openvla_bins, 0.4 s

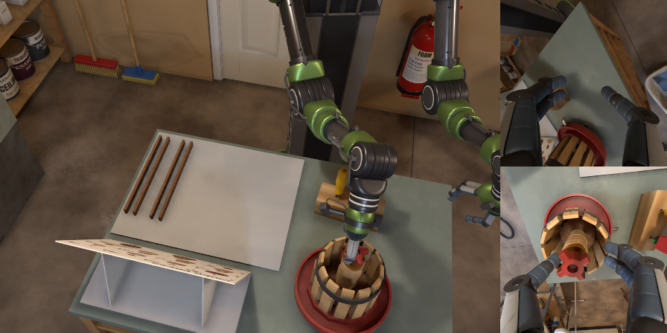R 229 175 1100, 1 59 81, 23 -78 57, 63, tips 0 -42 146, 12 38 146, -12 38 146. L 569 107 1285, -29 25 93, 52 85 -7, 52, tips 0 35 146, 12 -34 146, -12 -34 147. Base. Camera 1233, 0 -60 -80

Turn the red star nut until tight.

143 107 145 128 128 128 124 128 129 128 128 128 128 128 128 128 128 128 128 128 128 128 105 128 128 128 128 128 128 128 128 128 128 128 128
